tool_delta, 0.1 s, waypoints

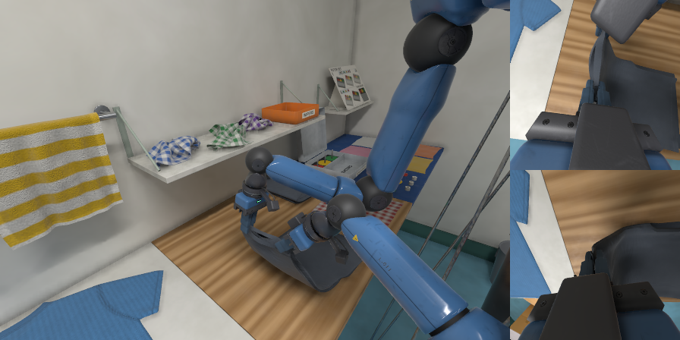R -55 457 597, -23 97 0, 66 15 73, 8. L 46 450 504, -53 73 43, 67 5 74, 9. Base. Camera 1408, -3 41 91, 100 6 0

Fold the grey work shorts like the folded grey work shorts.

R501502498500500500499 L500502498500501500496 B500500500
